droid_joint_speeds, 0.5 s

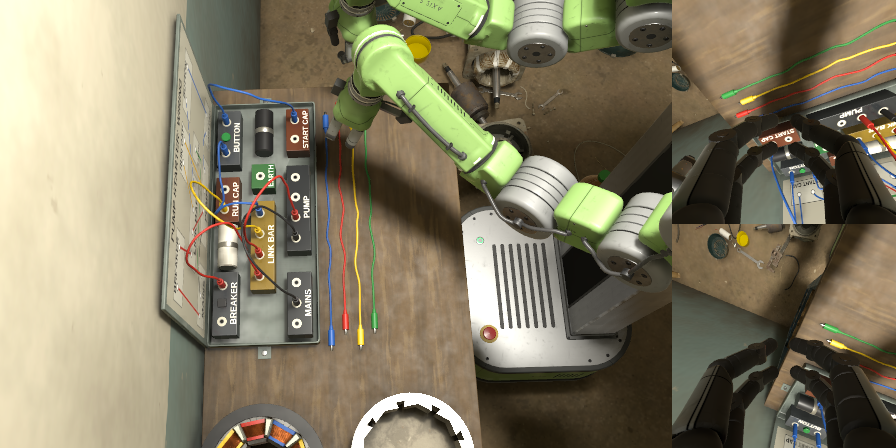R joints 10 -15 63 69 119 141 0, 495 -298 128, 10 -12 -99, -38 91 -15, 13, tips 18 -14 147, 18 14 147, -18 15 147, -18 -14 147. L joints -39 10 42 63 128 130 58, 504 -122 135, 22 -7 -97, 39 92 2, 12, tips 18 14 147, 18 -14 147, -18 -15 147, -18 15 147. Torso joints 755. Base. Camera 513 462 1274, 1 -33 -94, -100 2 -2

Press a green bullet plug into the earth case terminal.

[-0.40, -0.04, 0.25, -0.46, -0.54, 0.05, -0.61, 0.90, 0.000, 0.000, 0.000, 0.000, 0.000, 0.000, 0.000, 0.000, 0.000, 0.000, 0.000, 0.000, 0.45, -0.64, 0.61, -0.02, -0.21, 0.37, -1.67, 0.90, 0.000, 0.000, 0.000, 0.000, 0.000, 0.000, 0.000, 0.000, 0.000, 0.000, 0.000, 0.000, 0.000, 0.000, 0.000, 0.000]
